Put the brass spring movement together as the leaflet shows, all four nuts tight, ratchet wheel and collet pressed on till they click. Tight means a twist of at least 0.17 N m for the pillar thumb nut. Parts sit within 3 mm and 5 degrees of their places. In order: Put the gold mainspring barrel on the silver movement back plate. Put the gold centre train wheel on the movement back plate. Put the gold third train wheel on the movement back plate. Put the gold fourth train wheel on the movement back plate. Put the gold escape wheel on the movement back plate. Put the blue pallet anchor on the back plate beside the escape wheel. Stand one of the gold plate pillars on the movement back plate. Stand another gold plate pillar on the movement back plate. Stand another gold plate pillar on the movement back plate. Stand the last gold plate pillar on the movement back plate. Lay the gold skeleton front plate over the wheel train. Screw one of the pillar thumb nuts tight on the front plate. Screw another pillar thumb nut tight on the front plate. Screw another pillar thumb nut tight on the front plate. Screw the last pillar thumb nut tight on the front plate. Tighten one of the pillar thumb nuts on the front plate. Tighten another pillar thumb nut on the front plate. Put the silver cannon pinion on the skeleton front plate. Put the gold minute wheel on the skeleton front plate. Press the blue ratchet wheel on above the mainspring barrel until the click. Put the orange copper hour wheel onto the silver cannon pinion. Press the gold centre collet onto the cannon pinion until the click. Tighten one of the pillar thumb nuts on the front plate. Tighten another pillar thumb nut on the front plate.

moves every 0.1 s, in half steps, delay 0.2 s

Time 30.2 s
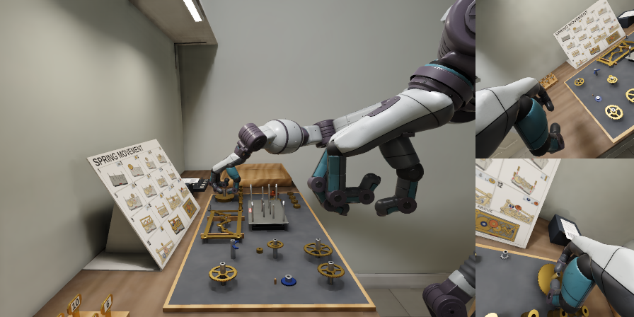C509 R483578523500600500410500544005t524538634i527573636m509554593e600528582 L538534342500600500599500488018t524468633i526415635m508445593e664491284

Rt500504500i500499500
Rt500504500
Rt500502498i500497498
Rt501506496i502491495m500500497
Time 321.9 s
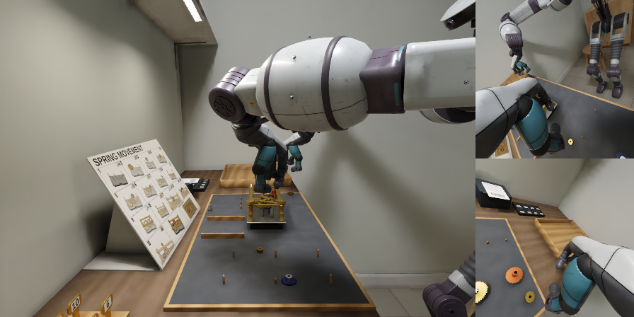C509 R549564542499600500454500589021t524529633i525587635m509554593e619475609 L516545413500600499452499412018t525469633i525415636m509445592e589488325

R504566471502526498500 L516488453502462500500
R502558484502516500500 L516488453500464500500
R501542494 L514488454500464500500
R502520500 L516488453502462500500e558488453
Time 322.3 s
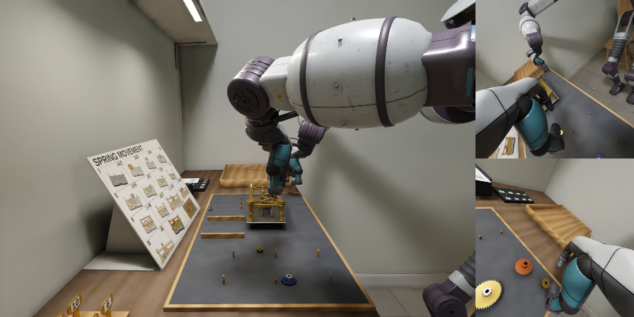C509 R550577534500600500475500597021t524529633i525587635m509554593e607481600 L519542403500600500479500402018t525469633i525415636m509445592e602487312

L516488453502462500500
R500498500 L515488451500464502500
L515490451500464500500
L514488454500464500500
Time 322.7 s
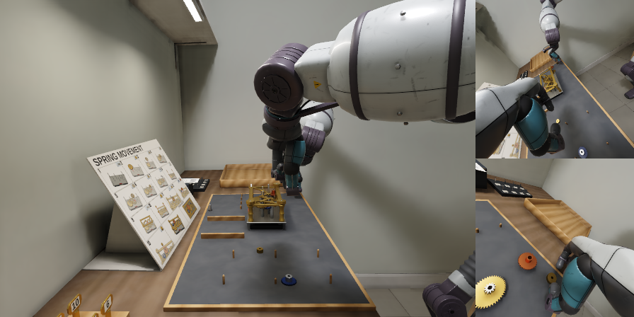C509 R551580534500600500476500597021t524529633i525587635m509554593e606482600 L523539393500600500507500400018t525469633i525415636m509445592e614485303

L514490454500464500500
L516490453500462500500
R500500500 L516488453500462500500
L515488451500464502500
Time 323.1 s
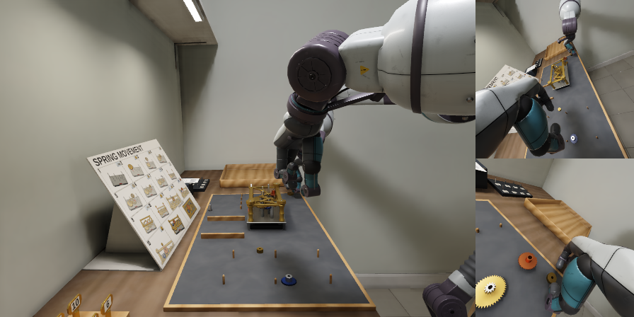C509 R551580534500600500476500597021t524529633i525587635m509554593e607482600 L526537383500600500534500406018t525469633i525415636m509445592e627484295

L513488452500464502500e557490476
L516488453500464500500
L516488455500464500500
L516490453500462500500
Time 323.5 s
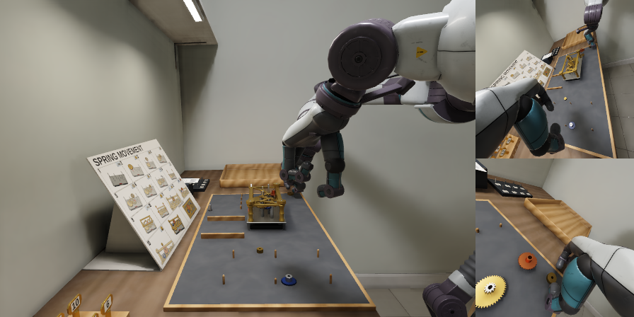C509 R551580534500600500476500597021t524529633i525587635m509554593e607482600 L528535374500600500556500417018t525469633i525415636m509445592e636483291

L513490452500462500500
L513490452500464500500
L514488454500464500500
L516488453498464500500
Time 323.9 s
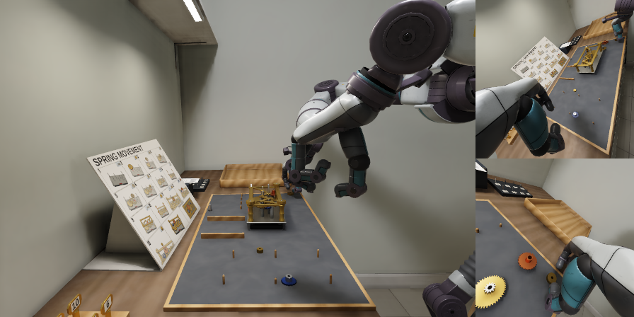C509 R551580534500600500476500597021t524529633i525587635m509554593e607482600 L532533362500600501579500439018t525469633i525415636m509445592e650483287

L516488453498462500500
L516490453498462500500
L514492454500464500500
L514502456500466500500
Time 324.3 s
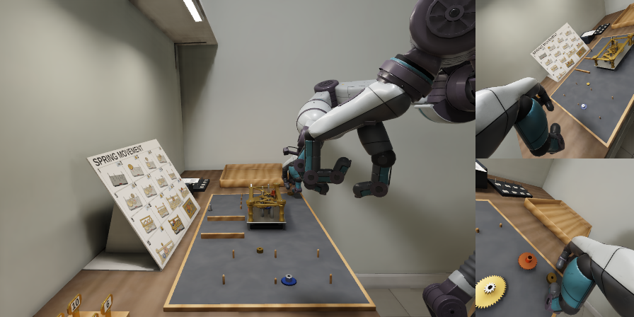C509 R551580534500600500476500597021t524529633i525587635m509554593e607482600 L535530352500600500593500463018t525469633i525415636m509445592e659484285

L511514460498470500500
L507524475498480500500
L503528492
L502520500
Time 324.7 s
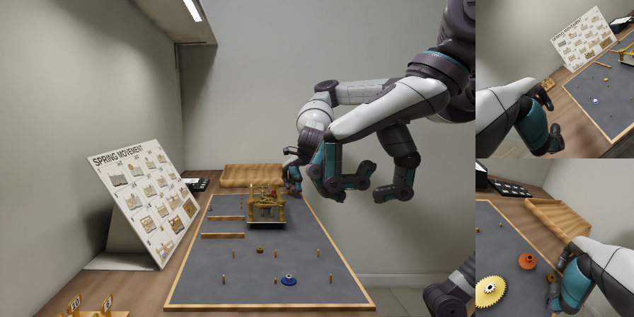C509 R551580534500600500476500597021t524529633i525587635m509554593e607482600 L537531344500600501599500485018t525469633i525415636m509445592e664485284

hold
L500500500
hold
hold
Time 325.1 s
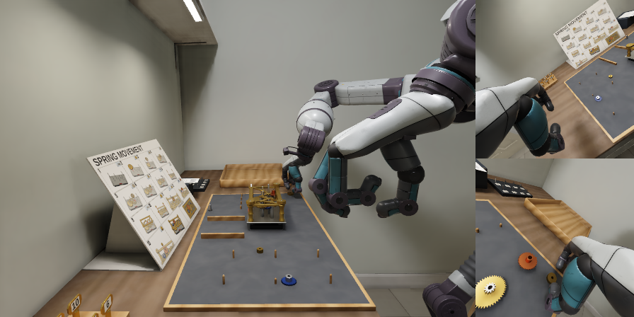C509 R551580534500600500476500597021t524529633i525587635m509554593e606482600 L538535342500600500599500488018t525469633i525415636m509445592e665485284

R498506498
R498514498
R500516498
R500514500
R500514500
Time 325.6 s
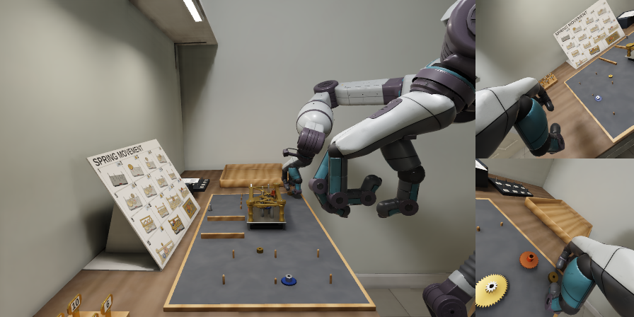C509 R550583534500600500476500597021t524529633i525587635m509554593e606483599 L538535342500600500599500488018t525469633i525415636m509445592e665485284

R500514500
R500510500
R500506500
hold
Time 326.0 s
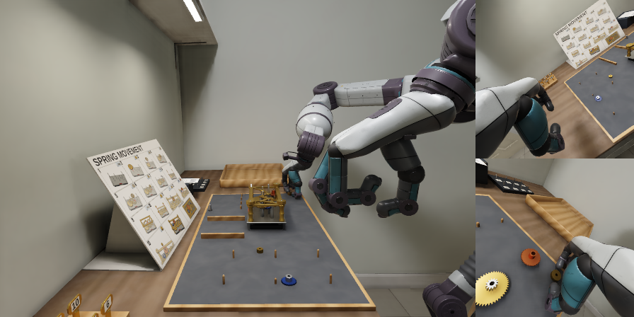C509 R550585534500600500476500597021t524529633i525587635m509554593e605485599 L538535342500600500599500488018t525469633i525415636m509445592e665485284

hold
R500504500498500498500t501502500i500499501
Rt500505500i500496501
hold
Ri500496501
